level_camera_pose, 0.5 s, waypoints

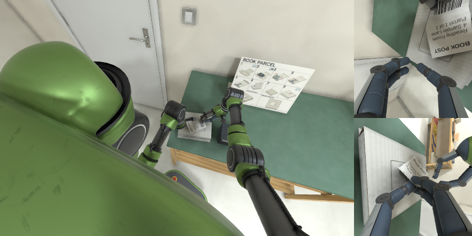R 161 733 393, -79 58 -21, -59 -80 1, 0, tips 0 -4 144, 12 4 145, -12 3 145. L 33 714 407, 16 76 63, 6 63 -77, 14, tips 0 16 146, 12 -15 146, -12 -15 147. Base. Camera 809, 0 87 49, 100 0 0
R540683348421558479441420501000t500500500i500500500m500500500 L508679352516576563506563423014t500500500i500500500m500500500 B500500500

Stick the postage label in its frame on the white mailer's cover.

R540677348414546479453412501000t500507497i500494497m500493496 L508678352516576563506564423014t500500499m500499500
